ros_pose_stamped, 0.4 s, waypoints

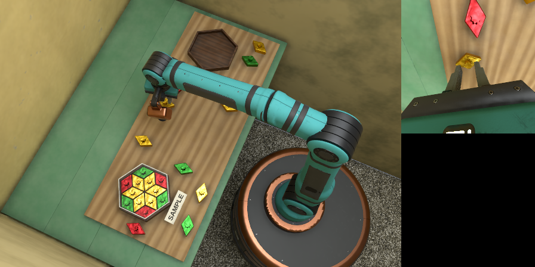R 678 -4 69, 0 0 -100, -96 -27 0, 29. Camera 300 489 1403, 14 -31 -94, -89 -46 2
pose: {position: {x: 0.6781, y: -0.0039, z: 0.0685}, orientation: {x: 0.797, y: -0.604, z: -0.001, w: 0.001}}
gripper: {position: 0.0294}

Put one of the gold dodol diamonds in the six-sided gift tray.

pose: {position: {x: 0.6780, y: -0.0034, z: 0.0475}, orientation: {x: 0.797, y: -0.604, z: -0.001, w: 0.001}}
